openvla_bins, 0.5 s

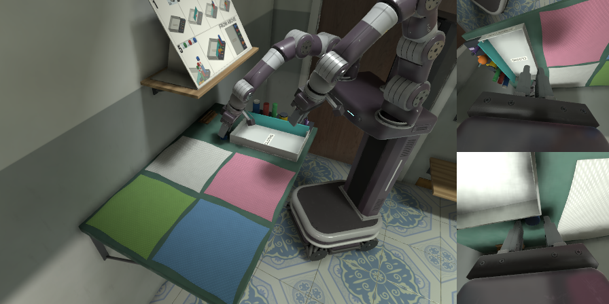R -16 -91 1154, -32 61 72, -46 56 -68, 43. L 224 -106 891, -21 52 83, -80 40 -45, 15. Base. Camera 704, -1 -77 -64

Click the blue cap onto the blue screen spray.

126 135 135 128 128 128 117 128 128 128 128 128 128 41 128 128 128
